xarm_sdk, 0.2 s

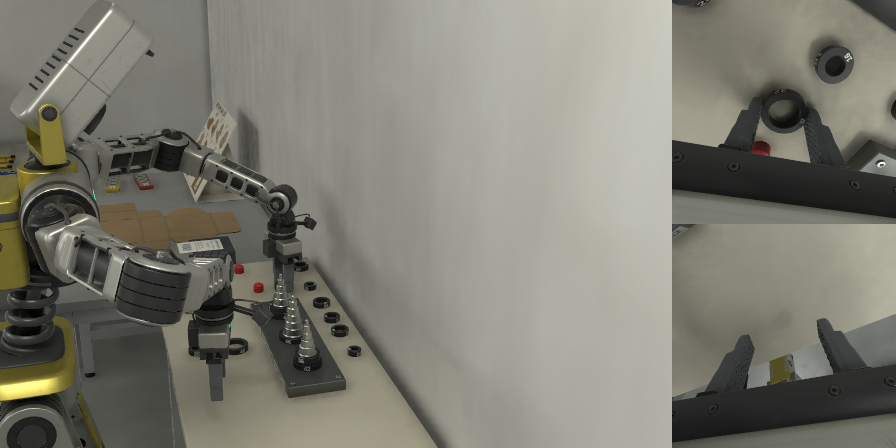R 277 -254 71, 0 0 -100, -26 -97 0, 68. L 535 244 14, 0 0 -100, 17 -99 0, 45. Base. Camera 51 -1527 813, 31 89 -33, 94 -33 0
right.set_servo_cartesian([277.3, -254.3, 70.8, 179.9, 0.1, -15.0])
right.set_gripper_position(526)
left.set_servo_cartesian([534.5, 244.5, 13.8, 179.9, 0.2, 9.9])
left.set_gripper_position(345)
base.move(0.0, 0.0, 0.0)

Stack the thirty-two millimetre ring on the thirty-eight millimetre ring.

right.set_servo_cartesian([277.2, -254.1, 71.0, 179.9, 0.1, -15.0])
left.set_servo_cartesian([533.4, 239.8, 28.8, 179.9, 0.2, 9.9])
left.set_gripper_position(272)
